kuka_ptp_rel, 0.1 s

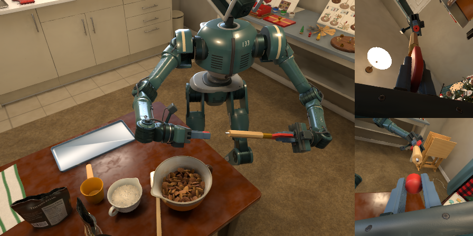R joints 73 35 -49 50 -47 96 -112, 572 -188 272, -14 95 -29, 80 28 54, 26. L joints 36 34 -35 78 -28 62 117, 532 106 201, 14 -95 28, 86 -3 -50, 10. Torso joints 323. Base. Camera 1239 -327 922, -76 5 -65, 8 100 -1

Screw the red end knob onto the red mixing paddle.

R: PTP_REL {A1 0.05, A2 -0.10, A3 -0.03, A4 -0.24, A5 -0.03, A6 0.08, A7 -0.09}
R: GRIP(1.2)
L: PTP_REL {A1 0.05, A2 -0.06, A3 -0.03, A4 -0.13, A5 -0.01, A6 0.04, A7 -0.01}
L: GRIP(0.0)
SET_base({forward -0.5, left 0.0, turn_left 0.01})
